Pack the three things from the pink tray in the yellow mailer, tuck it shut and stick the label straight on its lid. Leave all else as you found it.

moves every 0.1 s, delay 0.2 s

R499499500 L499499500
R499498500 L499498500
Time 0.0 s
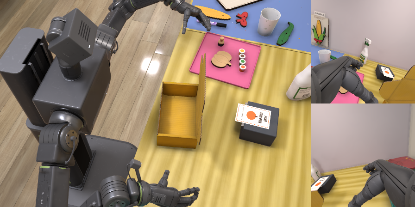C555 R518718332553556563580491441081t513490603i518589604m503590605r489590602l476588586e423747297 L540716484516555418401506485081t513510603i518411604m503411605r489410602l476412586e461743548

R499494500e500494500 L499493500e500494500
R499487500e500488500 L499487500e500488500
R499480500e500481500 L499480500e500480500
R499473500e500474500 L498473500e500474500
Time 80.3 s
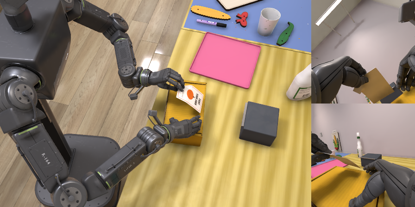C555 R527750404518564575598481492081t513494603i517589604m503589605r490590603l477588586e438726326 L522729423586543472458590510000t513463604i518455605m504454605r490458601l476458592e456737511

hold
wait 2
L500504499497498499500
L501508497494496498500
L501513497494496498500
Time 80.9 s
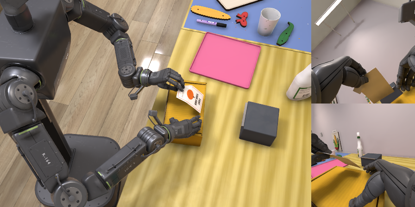C555 R527750404518564575598482493081t513494603i517589604m503589605r489590602l477588586e438725326 L522729423586543472458590510000t513463604i518455605m504454605r490458601l476458592e456737511

L500516497496498498500
L497517499498499499500
R500502501 L494517501
R500497503r496496502 L491516502
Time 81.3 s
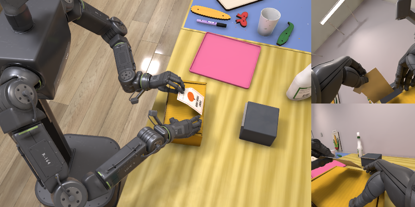C555 R527750404518564575598482493081t513494603i517589604m503589605r490590602l477588586e438725326 L523733422588540473460592504000t513463604i518455605m504454605r490458601l476458592e455740508

R501491505 L490517502
R505484504500501497500 L490518502
R511480503499501492500t501497501 L490518502
R524479506498501486500t502496501r501502499 L490518502
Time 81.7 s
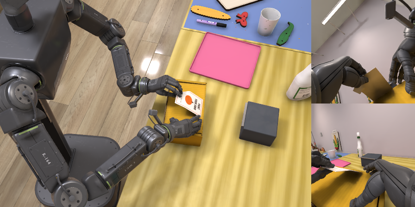C555 R528749404518564575598482492081t511494603i517589604m503589605r487588603l476588586e439726326 L520739422588539473460592503000t513463604i518455605m504454605r490458601l476458592e452742508

R536480511498502482500t502496500 L491519502
R545482517497503480500r502503499 L493520501
R548485520498503479500r502502499 L495519501e498502498
R539491527498503482500 L497514501
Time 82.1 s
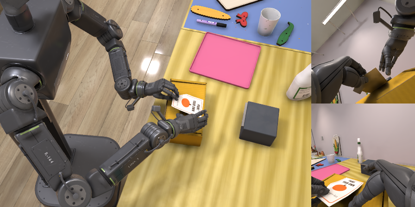C555 R536743406528562573594468492081t512490603i517589604m503589605r487589603l476588586e444728332 L518745422588539473460592503000t513463604i518455605m504454605r490458601l476458592e449743508

R527500532498502487500
R514509526
R506514514
R501517502
